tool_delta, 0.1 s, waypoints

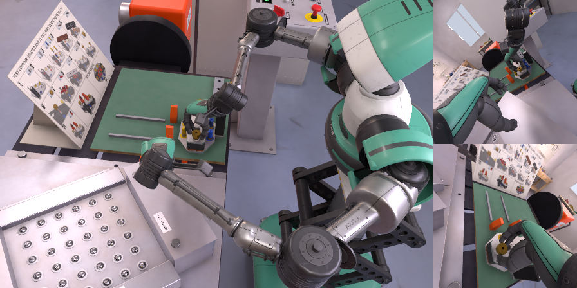R 2 861 854, 0 100 0, -75 0 66, 25, tips 14 24 124, 24 64 126, 6 64 126, -9 40 58, -22 40 53. L -67 772 637, -1 98 21, 2 21 -98, 67, tips 15 -6 125, 24 -88 126, 6 -88 125, -10 -40 66, -21 -39 59. Base. Camera 951, 5 73 68, 100 -7 0

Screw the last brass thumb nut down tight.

R501499499500500499507t501499500i500506500m500506500r500499504l501499505 L500500500499501500499t500500500i500500500m500500500r500500500l500500499 B500500500
